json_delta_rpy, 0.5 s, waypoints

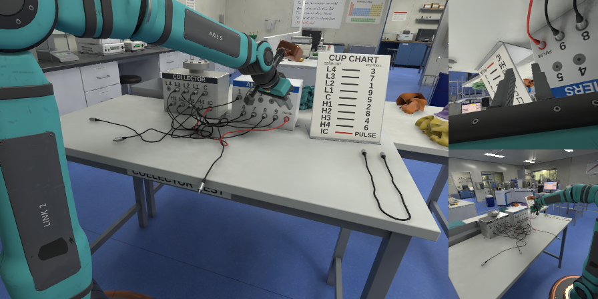R 705 -323 126, 61 -39 -69, 54 84 0, 27. Camera -182 -386 364, 86 26 -43, 30 -95 3

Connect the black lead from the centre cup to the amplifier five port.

{"arm": {"position": {"x": -84.8, "y": 21.6, "z": 1.6}, "rotation": {"roll": 3.0, "pitch": 5.4, "yaw": -33.0}}}
